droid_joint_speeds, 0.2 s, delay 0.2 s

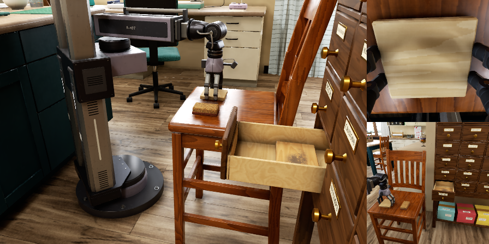R joints 57 3 12 0 -90 78, 318 -416 641, 0 0 -100, -71 -70 0, 95, tips 18 -57 148, 18 54 147, -18 54 147, -18 -57 147. Torso joints 557. Camera -382 -1395 1069, 45 79 -42, 87 -50 -1

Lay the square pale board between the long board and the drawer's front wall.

[0.00, 0.000, 0.000, 0.00, 0.00, 0.00, 0.36, 0.000, 0.011, 0.000, 0.000, -0.015, 0.000, 0.000, -0.020, 0.000, 0.000, 0.015, 0.000, 0.101]
